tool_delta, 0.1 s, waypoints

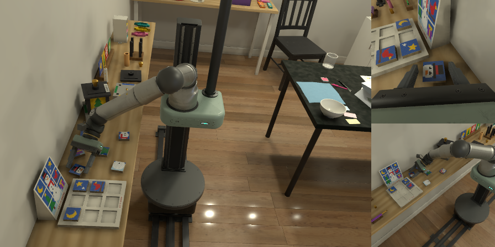R -331 937 836, -24 55 -80, -96 0 30, 66. Base. Camera 1799, 6 63 78, 100 -10 0

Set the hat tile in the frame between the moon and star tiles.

R501500499499500501469 B501500500
